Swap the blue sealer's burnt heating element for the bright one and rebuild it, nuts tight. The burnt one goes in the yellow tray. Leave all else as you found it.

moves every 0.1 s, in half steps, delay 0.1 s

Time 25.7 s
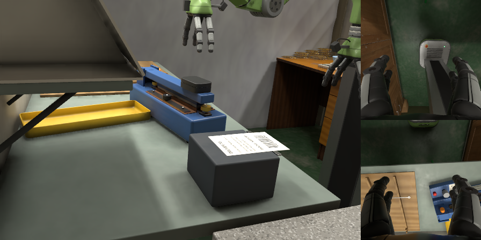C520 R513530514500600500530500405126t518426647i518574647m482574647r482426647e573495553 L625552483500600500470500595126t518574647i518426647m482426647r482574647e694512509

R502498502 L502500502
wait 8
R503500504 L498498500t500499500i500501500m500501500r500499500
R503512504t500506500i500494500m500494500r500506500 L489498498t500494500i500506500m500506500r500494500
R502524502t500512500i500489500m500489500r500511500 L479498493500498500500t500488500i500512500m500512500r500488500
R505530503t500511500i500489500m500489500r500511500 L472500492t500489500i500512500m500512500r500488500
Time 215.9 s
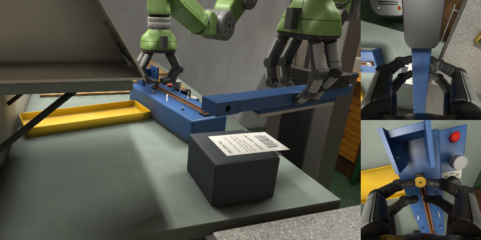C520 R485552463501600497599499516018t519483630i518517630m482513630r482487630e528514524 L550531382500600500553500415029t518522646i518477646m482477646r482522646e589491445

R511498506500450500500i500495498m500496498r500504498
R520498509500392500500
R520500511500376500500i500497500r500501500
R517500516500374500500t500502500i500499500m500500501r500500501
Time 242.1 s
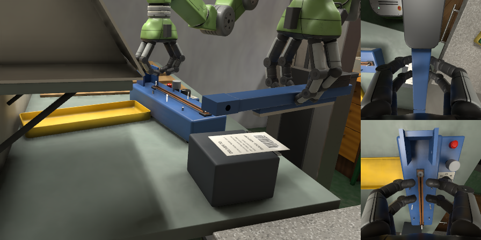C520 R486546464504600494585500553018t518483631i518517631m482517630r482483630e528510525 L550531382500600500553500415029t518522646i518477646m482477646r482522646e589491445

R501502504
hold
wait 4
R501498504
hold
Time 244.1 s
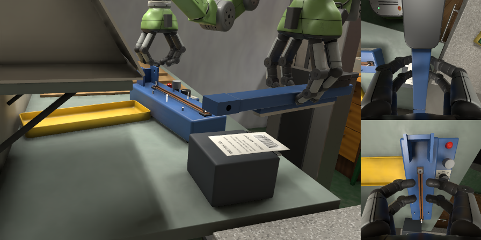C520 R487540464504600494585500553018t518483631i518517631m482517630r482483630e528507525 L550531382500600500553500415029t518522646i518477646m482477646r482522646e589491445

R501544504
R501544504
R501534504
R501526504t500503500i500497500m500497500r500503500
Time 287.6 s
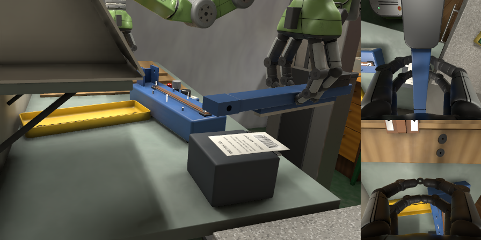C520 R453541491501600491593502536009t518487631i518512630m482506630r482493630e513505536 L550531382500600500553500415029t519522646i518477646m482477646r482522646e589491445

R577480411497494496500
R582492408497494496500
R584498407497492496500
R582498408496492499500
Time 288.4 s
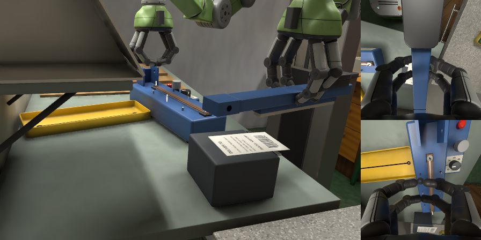C520 R486538452505599489589500545009t518487631i518512630m482506630r482493630e524504519 L550531382500600500553500415029t519522646i518477646m482477646r482522646e589491445

R580510408496494499500
R580510408496492499500
R582510408494492499500
R581510410494494499500
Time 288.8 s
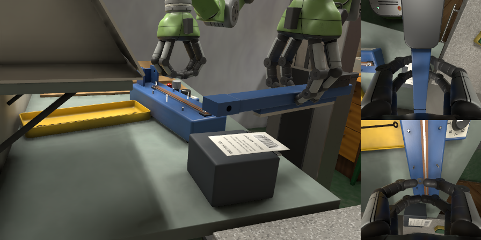C520 R503541432507599488587499549009t518487631i518512630m482506630r482493630e529502508 L550531382500600500553500415029t519522646i518477646m482477646r482522646e589491445

R570508422494496499500
R558506436494496499500
R540504457
R522502476498498498500
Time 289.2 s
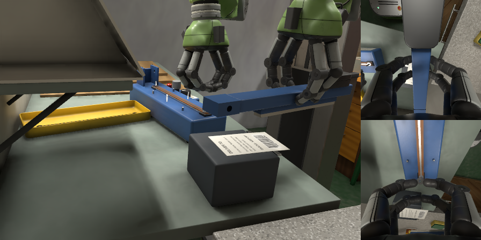C520 R517543415508599486585500552009t518487631i518512630m482506630r482493630e535496497 L550531382500600500553500415029t519522646i518477646m482477646r482522646e589491445

R509500492
R502498500
hold
R501496504498500500500
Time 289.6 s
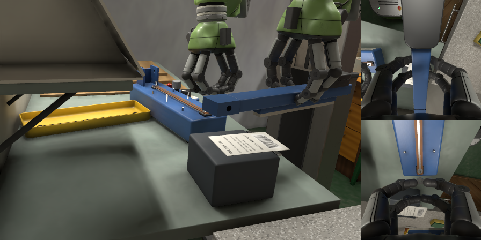C520 R518543413509599486585500553009t518487631i518512630m482506630r482493630e536494495 L550531382500600500553500415029t519522646i518477646m482477646r482522646e589491445

hold
R501498504
hold
hold
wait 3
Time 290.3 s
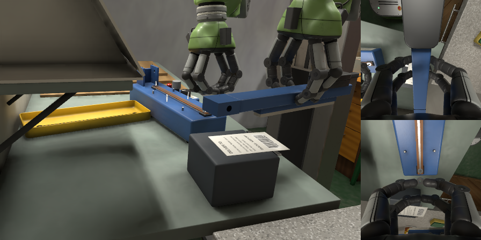C520 R518543413509598485585500553009t518487631i518512630m482506630r482493630e536494495 L550531382500600500553500415029t519522646i518477646m482477646r482522646e589491445

hold
R501498506
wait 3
R501516506
R499532506
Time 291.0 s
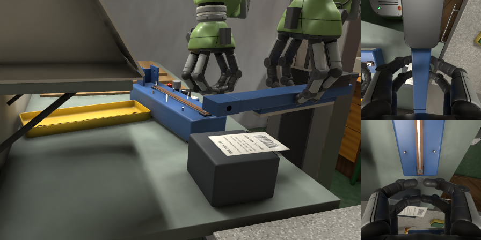C520 R518543413509598485585500553009t518487631i518512630m482506630r482493630e536495495 L550531382500600500553500415029t519522646i518477646m482477646r482522646e589491445

R499538506
R501528504
R501522506i500496499
R501518506i500497499m500498499r500502499
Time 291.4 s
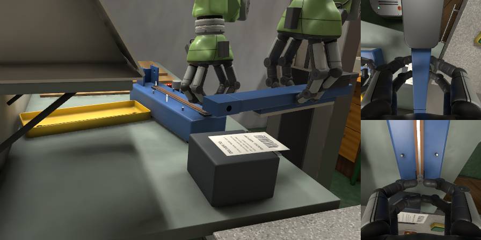C520 R518550413509599485585500553009t518487631i518512630m482506630r482493630e536496496 L550531382500600500553500415029t519522646i518477646m482477646r482522646e589491445

R501510506t500501500i500499500m500499500r500501500
R501504504t500499500i500501500m500501500r500499500
Rt500498500i500502500
R501498504t500497500i500503500m500502500r500498500
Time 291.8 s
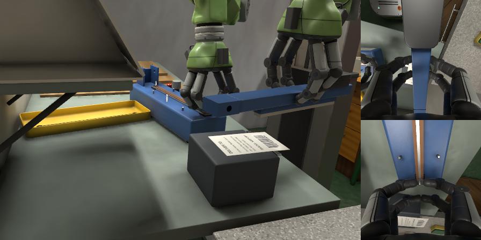C520 R518553413509598485585500553009t518487631i518512631m482507630r482493630e536497497 L550531382500600500553500415029t519522646i518477646m482477646r482522646e589491445

Rt500495500i500506500m500509500r500491500
Rt500498500i500504500
Ri500502500
hold
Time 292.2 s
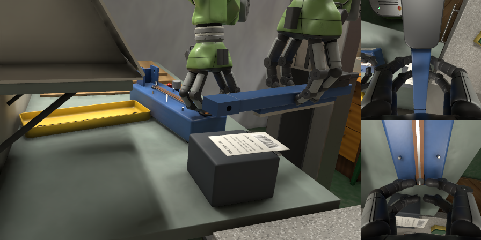C520 R518553413509598485585500553018t518482631i518517631m482513630r482487630e536497497 L550531382500600500553500415029t519522646i518477646m482477646r482522646e589491445

R501494504t500499500i500501500m500503501r500497501
R499476508t500495500i500505500m500506501r500494501
R496458515m500505500r500495500
R483454535500502500500t500497500
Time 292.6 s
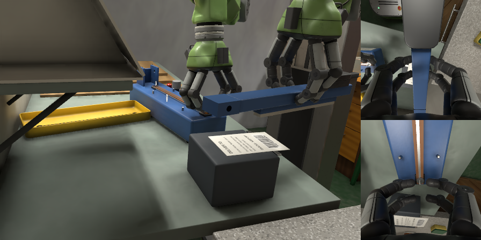C520 R518552414509598485585500553021t518481631i518518631m482518631r482482631e536497497 L550531382500600500553500415029t519522646i518477646m482477646r482522646e589491445

R470462562502502502500
R454470591504504501500m500501500
R443476611504506501500
R438480619504506501500
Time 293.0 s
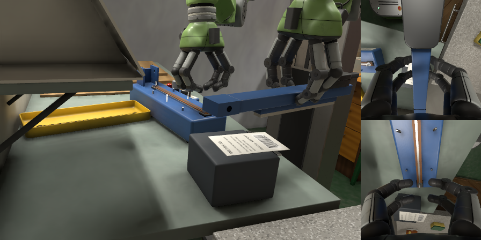C520 R511543427508599485586501551028t518478631i518522631m482521630r482479630e533504508 L550531382500600500553500415029t519522646i518477646m482477646r482522646e589491445

R437480622506506501500
R437480622506506501500
R438482619506506501500
R436486620506504501500
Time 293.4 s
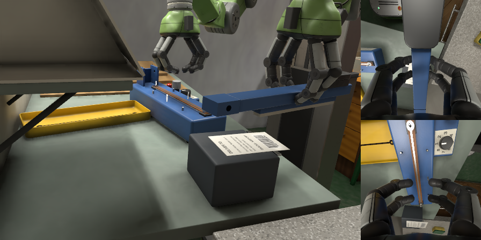C520 R499539449506599487588501547028t518478631i518522631m482522631r482479630e531508519 L550531382500600500553500415029t519522646i518477646m482477646r482522646e589491445

R435490622506504501500
R435494624506506501500
R437498624506506501500
R435500624506506501500
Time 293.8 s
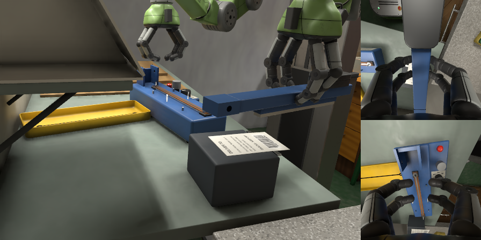C520 R486537473505599489590501544028t518478631i518522631m482522631r482479630e530507533 L550531382500600500553500415029t519522646i518477646m482477646r482522646e589491445

R435502622506506501500
R436512620507506503500
R440526617507506503500 Lt499467483i501546472m501546472r501454471
R442544615506506501500 Li501546472m501546472r501454471
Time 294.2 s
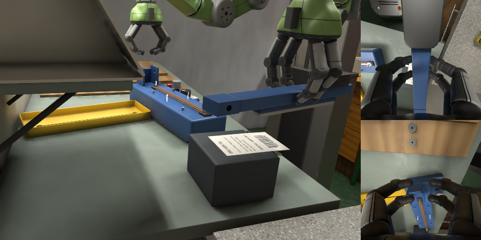C520 R473538498503600491592501540028t518478631i518522631m482522631r482479630e530505543 L550531382500600500553500415029t519522646i518477646m482477646r482522646e589491445

R443558611504506501500 Li501546472m501546472r501454471
R443566609504504501500 Li501546472m501546472r501454472
R446566604505504503500 Li501546472m501546472r501454472
R451558595505504503500 Li501546472m501546472r501454472
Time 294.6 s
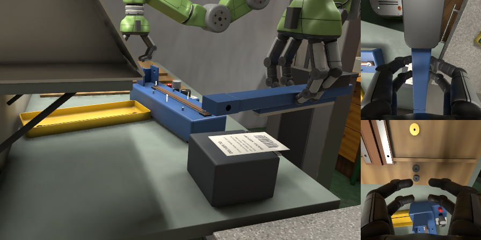C520 R461549520503600494593500536028t518478631i518522631m482522631r482479630e527510550 L550531382500600500553500415029t518522646i518477646m482477646r482522646e589491445

R459550582505504503500 Li501546472m501546472r501454472
R471534559 Li501546472m501546472r501454472
R484522537502502502500 Li501546472m501546472r501454472
R493510517
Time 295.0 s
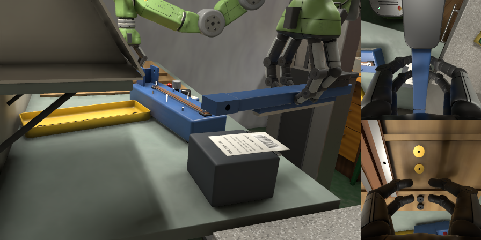C520 R452559537502600496594500534028t518478631i518522631m482522631r482479630e524514554 L550531382500600500553500415029t518522646i518477646m482477646r482522646e589491445

R499504508
hold
hold
hold
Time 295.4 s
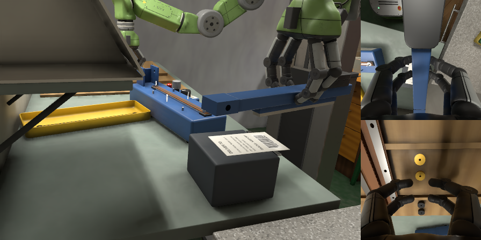C520 R451560539501600497594500533028t518478631i518522631m482522631r482479630e524514555 L550531382500600500553500415029t518522646i518477646m482477646r482522646e589491445

hold
hold
R502500500
hold
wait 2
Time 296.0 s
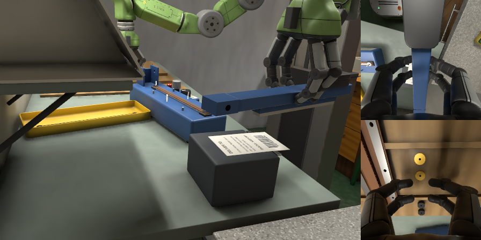C520 R451561539501600497594500533028t518478631i518522631m482522631r482479630e524515555 L550531382500600500553500415029t518522646i518477646m482477646r482522646e589491445

R502508502500486500500
R505520503500474500500
R507530503500470500500
R505532503498474502500
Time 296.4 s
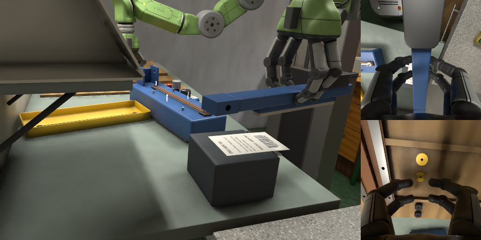C520 R451563539502600497590500544028t518478631i518522631m482522631r482479630e524515555 L550531382500600500553500415029t518522646i518477646m482477646r482522646e589491445

R505528503498484502500
R503518504500494500500t500503500i500497500m500497500r500503500
R502510502500498500500t500505500i500494500m500495500r500505500
Rt500505500
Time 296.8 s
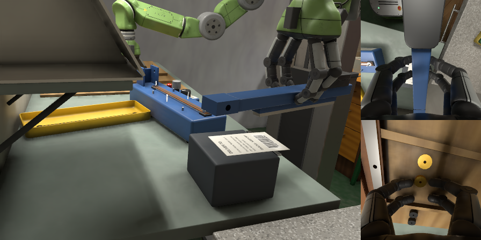C520 R451569539502600497585500553023t518481631i518520631m482520631r482481630e526517555 L550531382500600500553500415029t518522646i518477646m482477646r482522646e589491445

Ri500494500m500495500r500505500
Rt500498500i500499499m500495500r500505500
Ri500498499m500498500r500502500
Rt500502498i500495497m500497498r500503498
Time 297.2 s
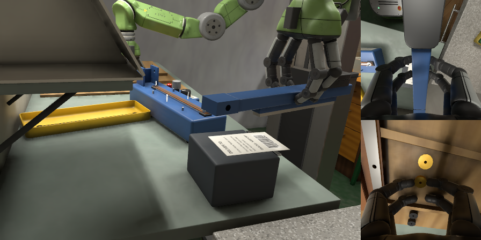C520 R451569539502600497585500553020t518481631i518517631m482515631r482486630e526517555 L550531382500600500553500415029t518522646i518477646m482477646r482522646e589491445

R502492502t500506497i500492496m500495496r500505496
R502484502t500507496i500489494m500492495r500508495
R500474502t500506497i500490495
R502468502t500507497i500488495m500495498r500505498
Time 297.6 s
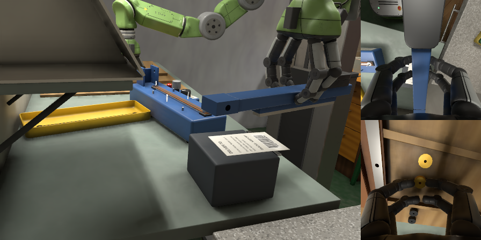C520 R451567539501600497585501553017t518483630i518515630m482509626r482491626e526516555 L550531382500600500553500415029t518522646i518477646m482477646r482522646e589491445

R502470502m500497500r500503500
R502478502
R500488502t500508497
hold
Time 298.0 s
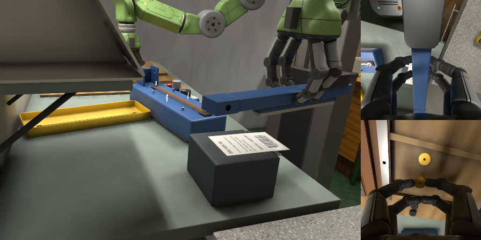C520 R452562539501600497585501553016t518483630i518515630m482507627r482493627e525515555 L550531382500600500553500415029t518522646i518477646m482477646r482522646e589491445

hold
hold
R512486486500496500500
R521474466500492500500
